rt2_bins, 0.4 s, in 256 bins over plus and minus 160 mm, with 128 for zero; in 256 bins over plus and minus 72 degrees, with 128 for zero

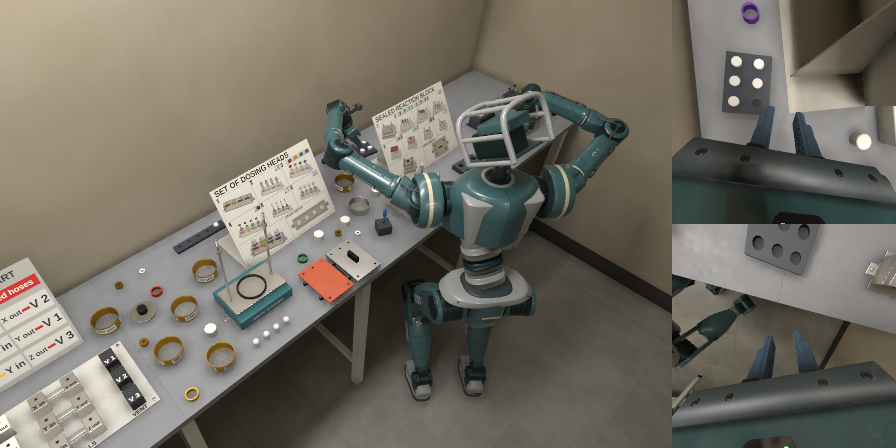R 400 -238 1005, 0 0 -100, 91 -42 0, 27. L 556 358 936, 16 -44 -88, -94 -34 0, 27. Base. Camera -1059 615 2094, 70 -7 -71, -10 -99 0

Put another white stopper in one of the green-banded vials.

0 128 128 128 128 128 128 192 174 140 103 128 128 157 192 128 128 128
